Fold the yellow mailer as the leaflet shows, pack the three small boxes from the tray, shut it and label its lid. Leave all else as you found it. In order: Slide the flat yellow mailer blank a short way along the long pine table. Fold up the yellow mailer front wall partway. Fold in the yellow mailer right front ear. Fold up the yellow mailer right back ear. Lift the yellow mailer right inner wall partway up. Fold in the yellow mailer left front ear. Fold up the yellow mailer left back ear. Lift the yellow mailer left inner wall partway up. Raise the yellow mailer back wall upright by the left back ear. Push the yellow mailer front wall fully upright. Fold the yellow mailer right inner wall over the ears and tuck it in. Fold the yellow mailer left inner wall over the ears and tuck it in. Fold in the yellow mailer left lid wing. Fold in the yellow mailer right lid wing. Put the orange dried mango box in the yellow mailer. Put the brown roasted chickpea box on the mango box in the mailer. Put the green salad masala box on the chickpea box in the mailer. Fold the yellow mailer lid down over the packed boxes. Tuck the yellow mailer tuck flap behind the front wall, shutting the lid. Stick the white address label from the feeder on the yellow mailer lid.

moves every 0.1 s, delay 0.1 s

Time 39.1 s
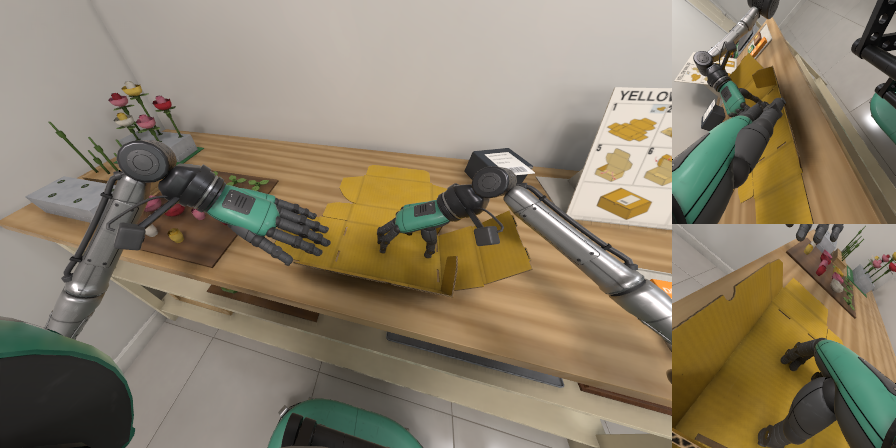C547 R532603332499600502403499525084t515496624i524596626m506594624r490540566l479539559e597569258 L463582318507599514401505516029t556396574i527357597m504347602r482352594l460377585e395583266

Rm500504502
hold
L502501504
Rt500503500m500505502
hold
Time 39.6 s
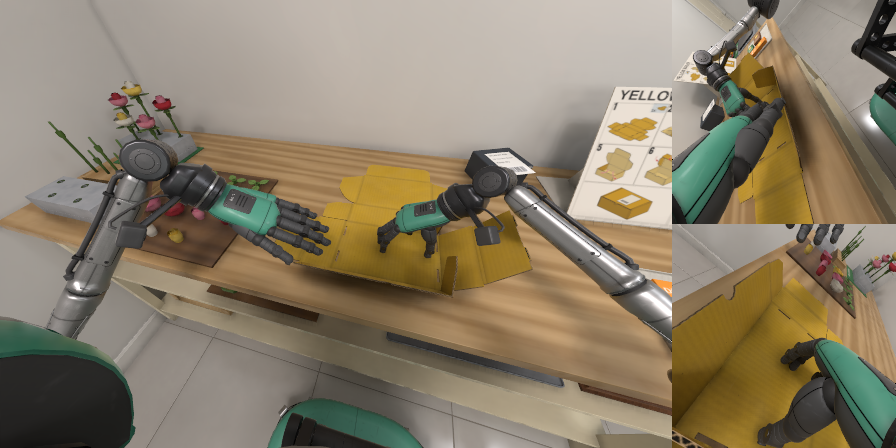C547 R532602332499600502403499525084t515497624i524596626m507594625r490540566l479539559e597569258 L463582319507599513401505516029t556396574i527357597m504347602r482352594l460377585e395583267

hold
Rt500503500m499505502
Rt500503501m499505502
Rm499506502 Lt513511507i497506507m499512511r501506506
Rt501504501 Lt523538524i493514514m499555524r502531522l502513511
Lt510569542i490530523m500596502r505581518l508548519
